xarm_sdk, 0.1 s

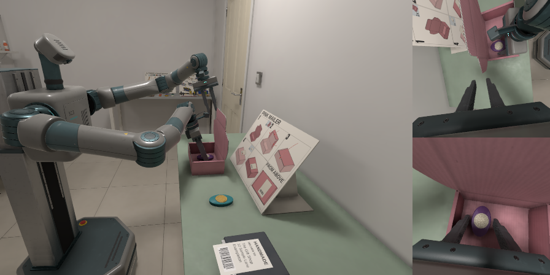R 703 31 840, 37 3 -93, 9 -100 0, 70. L 746 170 1049, 30 -6 -95, -95 -9 -29, 30. Base. Camera 638 -937 1303, 7 93 -35, 100 -6 3
right.set_servo_cartesian([702.8, 30.7, 840.4, 179.9, -21.9, 5.0])
right.set_gripper_position(464)
left.set_servo_cartesian([745.7, 169.7, 1049.0, -163.0, -4.7, -86.3])
left.set_gripper_position(199)
base.move(0.0, 0.0, 0.0)

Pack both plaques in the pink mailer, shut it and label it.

right.set_servo_cartesian([702.4, 30.6, 846.0, 180.0, -21.9, 5.0])
left.set_servo_cartesian([745.4, 169.7, 1049.1, -162.9, -4.8, -86.3])
base.move(0.0, 0.1, 0.0)
